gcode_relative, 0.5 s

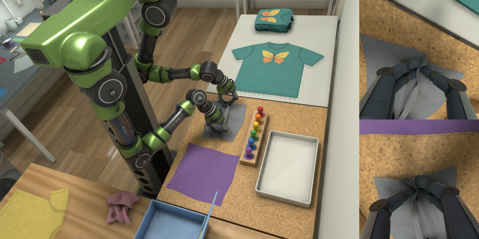R 302 67 15, -1 0 -100, -100 1 1, 0, tips 0 -13 142, 12 3 144, -12 5 143. L 299 260 15, -1 -1 -100, 94 33 -1, 0, tips 0 10 143, 12 -6 144, -12 -7 145. Camera 664 -714 1096, -39 56 -73, 91 37 -20

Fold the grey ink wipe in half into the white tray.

T1 G91 G1 X0.0 Y0.6 Z16.6
T1 M100 (thumb) 0.0 1.4 -0.6
T1 M100 (index) 0.0 -2.9 -0.2
T1 M100 (middle) 0.0 -2.6 -0.2
T2 G91 G1 X0.6 Y-0.9 Z16.7
T2 M100 (middle) 0.0 1.0 0.2
